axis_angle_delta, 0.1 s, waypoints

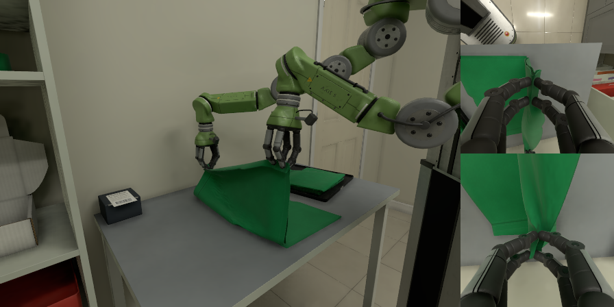R 688 -183 936, -1 0 -100, 69 72 -1, 0, tips 18 -5 146, 18 9 146, -18 -1 144, -18 -18 145. L 399 104 1046, 13 14 -98, 67 72 19, 0, tips 18 1 145, 18 -16 146, -18 -19 146, -18 -3 144. Base. Camera 396 747 1232, 20 -95 -24, -98 -20 -2

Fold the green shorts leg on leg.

right position: 0.0 -0.2 -0.4; rotation: -0.97 0.03 -0.23 0.2; thumb: 0.0 2.4 -1.5; index: 0.0 -3.4 -2.2; middle: 0.0 -2.9 -2.2; ring: 0.0 3.1 -1.6
left position: -0.3 -0.3 -0.4; rotation: 0.46 -0.87 -0.18 0.4; gripper: 0.0; thumb: 0.0 -2.3 -1.6; index: 0.0 3.8 -2.2; middle: 0.0 3.6 -1.9; ring: 0.0 -3.0 -2.2
base: 0.0 0.0 0.0
